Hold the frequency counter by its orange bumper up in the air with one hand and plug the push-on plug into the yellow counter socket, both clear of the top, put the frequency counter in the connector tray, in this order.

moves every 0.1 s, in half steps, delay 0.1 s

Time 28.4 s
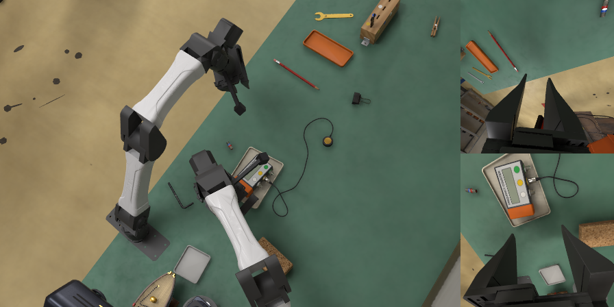C566 R452860376504597524578512439074 L458854444524593528405528490033

hold
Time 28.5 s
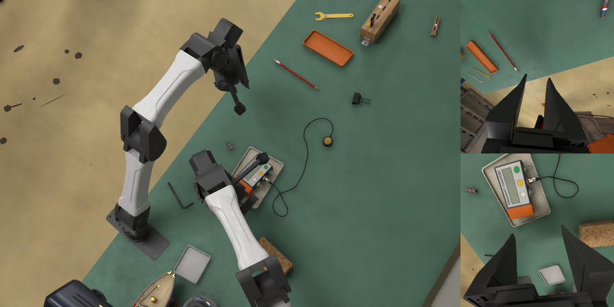C566 R452860376504597524578512439074 L458854444524593528405528490033

done
